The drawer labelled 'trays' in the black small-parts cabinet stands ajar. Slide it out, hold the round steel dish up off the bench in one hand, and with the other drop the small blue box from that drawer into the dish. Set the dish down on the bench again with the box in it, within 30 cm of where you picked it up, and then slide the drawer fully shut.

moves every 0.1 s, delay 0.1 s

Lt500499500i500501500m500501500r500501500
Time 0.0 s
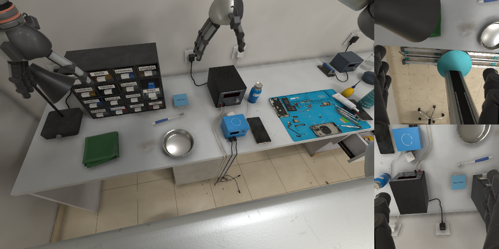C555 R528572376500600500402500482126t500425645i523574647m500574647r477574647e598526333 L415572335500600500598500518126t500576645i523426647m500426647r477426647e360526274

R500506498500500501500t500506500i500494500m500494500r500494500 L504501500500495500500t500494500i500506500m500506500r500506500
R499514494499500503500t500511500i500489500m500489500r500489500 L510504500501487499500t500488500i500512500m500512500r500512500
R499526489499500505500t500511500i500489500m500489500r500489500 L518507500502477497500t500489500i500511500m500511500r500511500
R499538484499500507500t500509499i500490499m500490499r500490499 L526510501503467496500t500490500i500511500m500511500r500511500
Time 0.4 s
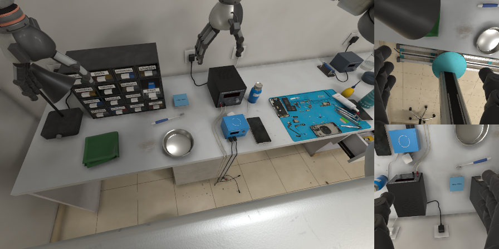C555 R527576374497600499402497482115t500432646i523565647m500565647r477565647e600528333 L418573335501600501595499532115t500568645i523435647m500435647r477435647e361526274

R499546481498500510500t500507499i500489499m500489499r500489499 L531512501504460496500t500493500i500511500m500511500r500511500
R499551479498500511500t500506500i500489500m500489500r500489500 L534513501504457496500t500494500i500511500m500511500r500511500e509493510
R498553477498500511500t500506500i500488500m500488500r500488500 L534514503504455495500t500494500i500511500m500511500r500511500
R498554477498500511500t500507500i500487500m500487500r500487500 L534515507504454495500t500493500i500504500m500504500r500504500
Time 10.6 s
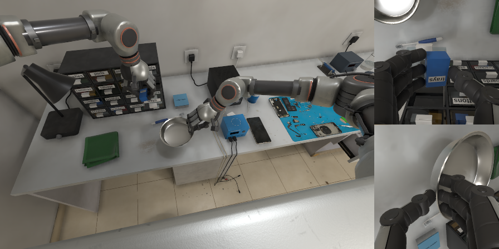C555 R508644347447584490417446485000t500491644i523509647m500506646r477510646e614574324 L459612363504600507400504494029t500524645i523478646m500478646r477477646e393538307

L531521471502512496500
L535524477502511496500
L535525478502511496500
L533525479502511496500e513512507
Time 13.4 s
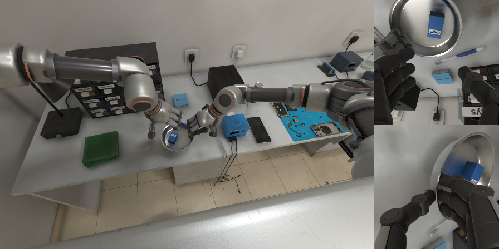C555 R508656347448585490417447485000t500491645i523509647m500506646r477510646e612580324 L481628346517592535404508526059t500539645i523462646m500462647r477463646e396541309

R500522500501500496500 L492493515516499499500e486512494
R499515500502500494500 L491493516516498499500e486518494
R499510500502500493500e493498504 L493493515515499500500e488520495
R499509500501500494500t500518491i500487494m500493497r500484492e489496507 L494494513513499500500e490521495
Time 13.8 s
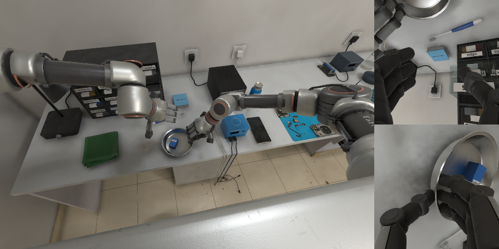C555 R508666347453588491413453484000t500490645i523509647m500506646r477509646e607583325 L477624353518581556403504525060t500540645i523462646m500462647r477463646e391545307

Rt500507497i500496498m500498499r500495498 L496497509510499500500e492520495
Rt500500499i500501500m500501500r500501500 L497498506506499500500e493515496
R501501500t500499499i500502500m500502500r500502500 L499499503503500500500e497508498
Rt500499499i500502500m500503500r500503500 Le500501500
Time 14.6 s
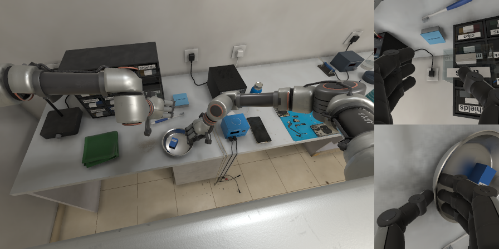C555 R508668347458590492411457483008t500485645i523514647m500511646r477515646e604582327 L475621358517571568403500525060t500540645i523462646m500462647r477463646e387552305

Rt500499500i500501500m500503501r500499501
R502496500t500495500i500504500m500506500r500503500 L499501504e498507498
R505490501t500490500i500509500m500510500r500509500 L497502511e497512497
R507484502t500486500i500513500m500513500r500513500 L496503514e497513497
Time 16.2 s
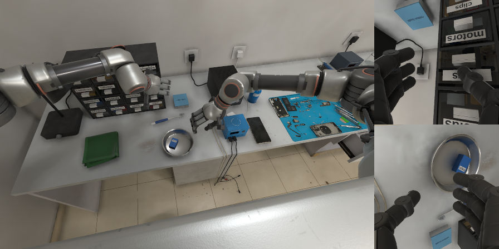C555 R517644349458590492411457483045t500468645i523531646m500530646r477531647e616569325 L468624391517571568403500524059t500539645i523462646m500462647r477463646e392560307

L498502507t500503500
L500501501
L502499493
L503498482
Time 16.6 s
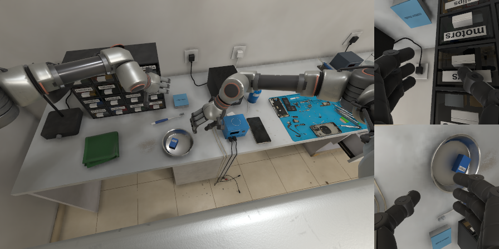C555 R517644349458590492411457483045t500468645i523531646m500530646r477531647e616569325 L468624394517571568403500525060t500540645i523462646m500462647r477463646e392561307

R500500500 L505496472t500499500e490496495
L506495469e490495495
L506495470e493497496
L505496475e495497497
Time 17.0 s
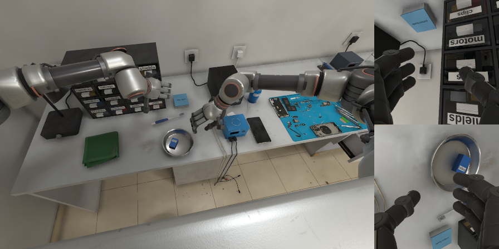C555 R517644349458590492411457483045t500468645i523531646m500530646r477531647e616569325 L470622383517571569403500525061t500541645i523462646m500462647r477463646e389560305

L504497483
L502499491
L501500496
L500500499500499500500
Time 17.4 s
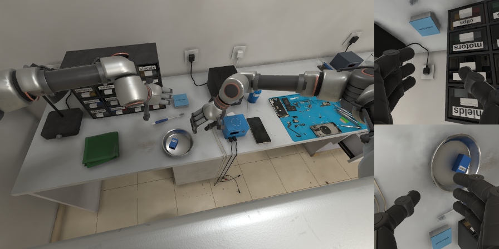C555 R517645349458590492411457483045t500468645i523531646m500530646r477531647e616569325 L472621375517571569403500525060t500540645i523462646m500462647r477463646e387559304

hold
hold
hold
hold
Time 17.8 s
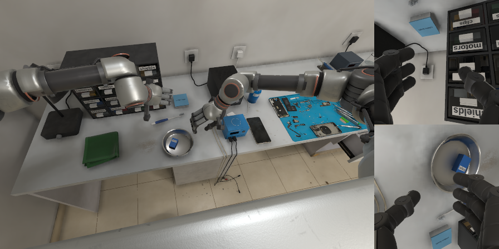C555 R517645349458590492411457483045t500468645i523531646m500530646r477531647e616569325 L472621375517571569403500524060t500540645i523462646m500462647r477463646e387560304

hold
hold
hold
hold
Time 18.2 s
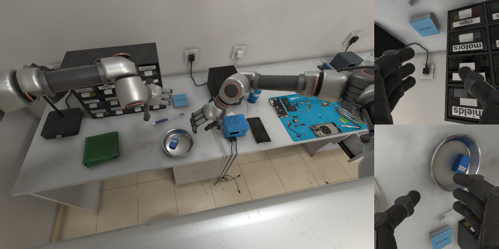C555 R517645349458590492411457483045t500468645i523531646m500530646r477531647e616569325 L472621375517571569403500524060t500540645i523462646m500462647r477463646e387560304

hold
hold
hold
hold
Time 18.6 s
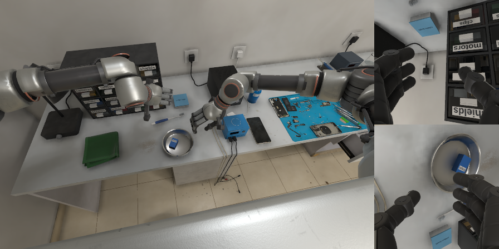C555 R517645349458590492411457483045t500468645i523531646m500530646r477531647e616569325 L472621375517571569403500524060t500540645i523462646m500462647r477463646e387560304

done
